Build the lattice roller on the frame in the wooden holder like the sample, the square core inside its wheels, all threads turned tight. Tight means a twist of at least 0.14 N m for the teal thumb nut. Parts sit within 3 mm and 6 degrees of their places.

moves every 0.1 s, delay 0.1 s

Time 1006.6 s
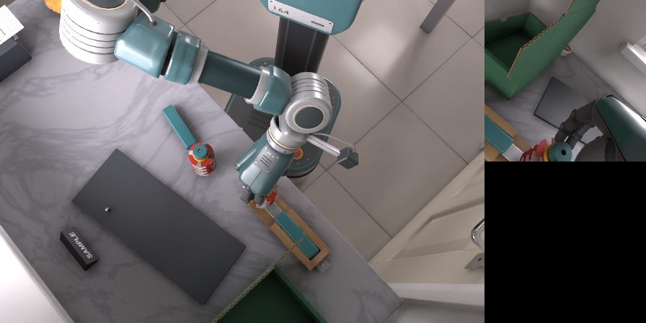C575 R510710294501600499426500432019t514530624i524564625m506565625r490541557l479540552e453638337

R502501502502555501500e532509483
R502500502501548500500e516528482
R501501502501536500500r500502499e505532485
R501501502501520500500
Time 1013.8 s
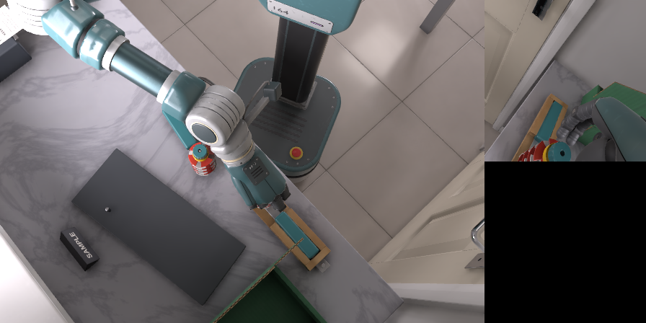C575 R510710294501600500566499425033t515523624i524571625m506571625r490540566l478539560e424649356

hold
R501500501t500505500i500495500m500494500
R501500501500501500500t500511500i500489500m500489500
Rt500511500i500489500m500489500
R502500501t500505499i499498499m500498499
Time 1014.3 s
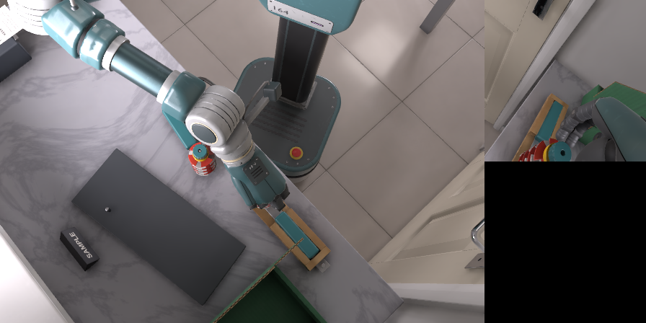C575 R509710294501600500565500424024t515527624i524566625m506566625r490540566l478539560e424649356

R502500501500508500500t501513496i499497498m500495497r500500497l501501498
R502501501501520501500t502521492i498494497m500492495
R502501501501533501500i499492498m500490496r500500497l501500497e511489492
R503500501500542501500t503520493i498490497m499488495r500500497l501500498
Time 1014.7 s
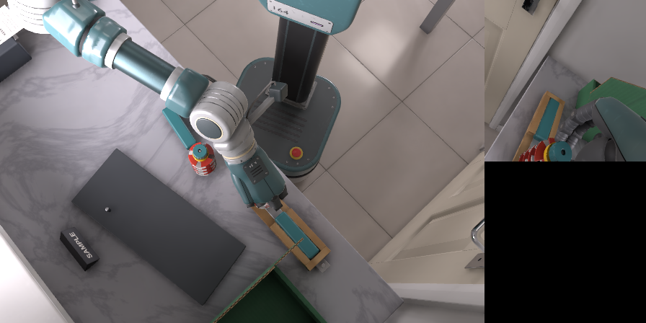C575 R509711294500600500555500416018t515531624i524564625m506565625r490541564l479540558e426647355

R502500501500549500500l500500498
R502500501500553500500r500500497l500500498
R502500501501555501500m500489496l500500498
R502501501501556501500r500501497l500501498e549486470
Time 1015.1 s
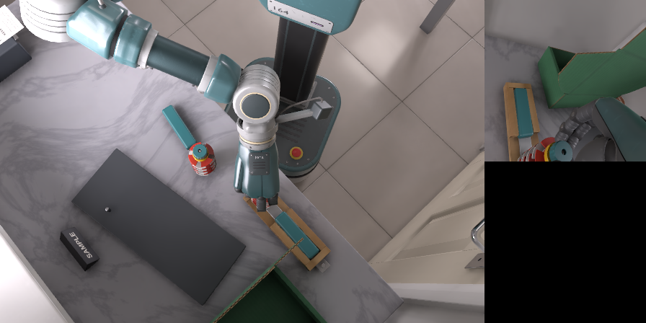C575 R510711294501600500492500400017t515531624i523564625m505564625r490540561l479540555e436641348

R502501501501557501500
R502500501501557501500t502520493r500501498l500501498
R502500501501557501500
R501501502501556501500r500501498l500501498e538502482
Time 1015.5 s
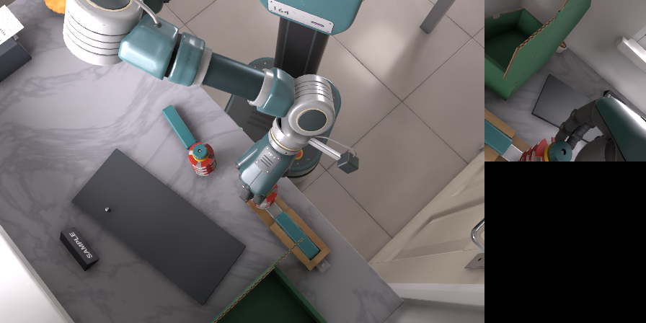C575 R510711294501600499417500445018t515531624i523564625m505564625r490541558l478541553e459638334

R502500502501553500500e527513483
R502500502501545500500e512530483
R501501502501532500500
R500501501500516500500e501516494
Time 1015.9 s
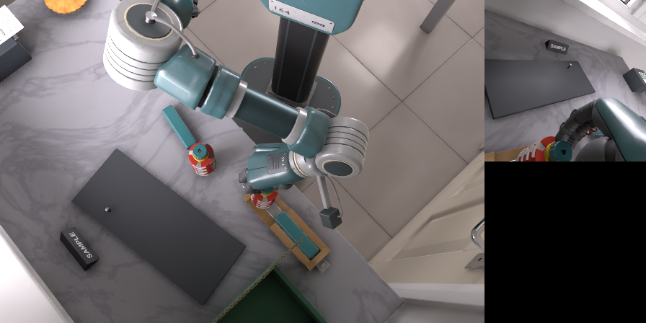C575 R510711294500600500401500511017t515531624i523563625m505564625r490542556l478542551e466646328

R501500502500505500500
hold
hold
hold
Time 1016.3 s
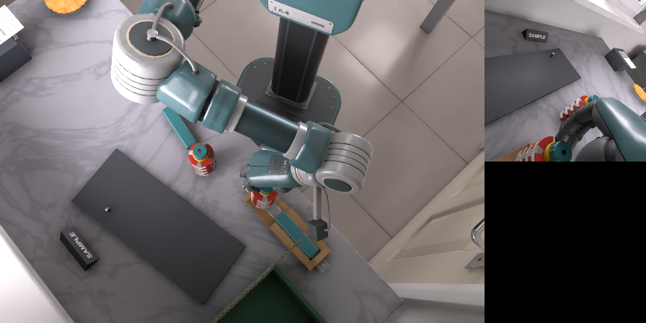C575 R510710294500600500402500520017t514531624i523563625m506564625r490542556l478542551e466647327

R500500501t501513497i499495499m500493498r500501500
R500499501500496500500t500502500i500499500m500499500r500501500
R500499501500486500500t500499500i500501500m500501500r500499500
R501500501499473499500t500499500i500502500m500501500r500499500e496478510
R500500500499460499500t500499500i500502500m500502500e493464517
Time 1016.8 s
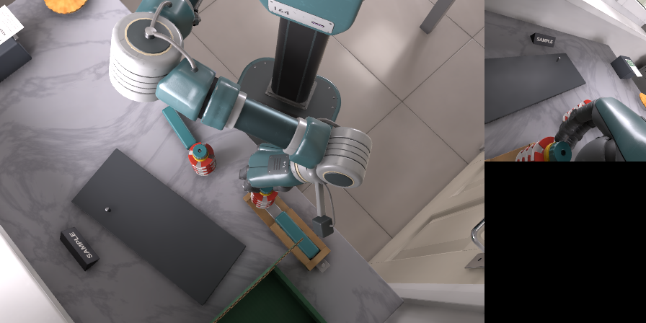C575 R510711294500600500400500501021t515528624i524565625m505566625r490542556l478542551e465644329

R500499501500450500500t499498500i500503500m500503500
R500499501500446500500t500495500i500505500m500505500r500499502l500499502
R500500500500445499500t500495500i500506500r500499503l500499503
R500499500499445499500m501503500r500499507l501497504
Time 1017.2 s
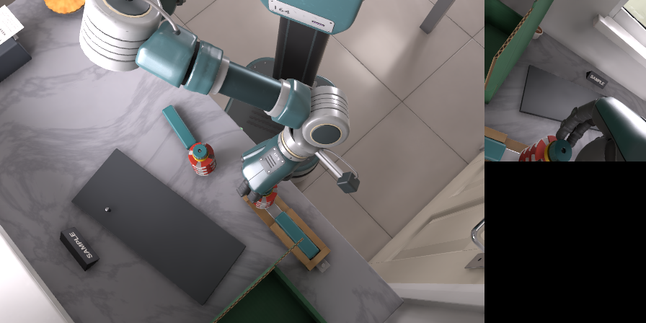C575 R510711294500600500419500441029t514525624i524570625m506570625r491541557l478541552e459637335

R501499501499445500500i500501500l501499505
R501500502499445500500t500499500
R501500501499446499500r500500502l500500503
R500500500500449499500r500500502
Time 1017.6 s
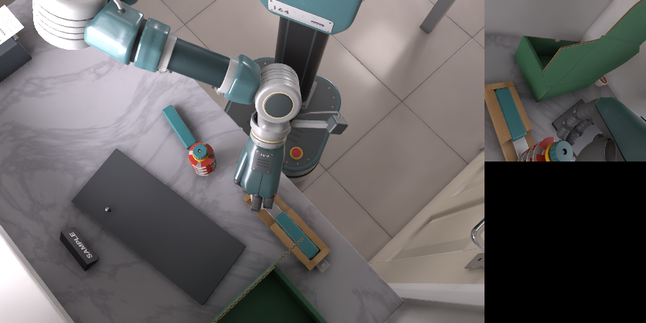C575 R510711294500600500495500400033t515523624i524572625m506571625r491540564l479539558e435641348

R500500499500451499500l500500502
R501500499499456499500r499500502
R501499499499463499500
R501499499499476499500r500500501
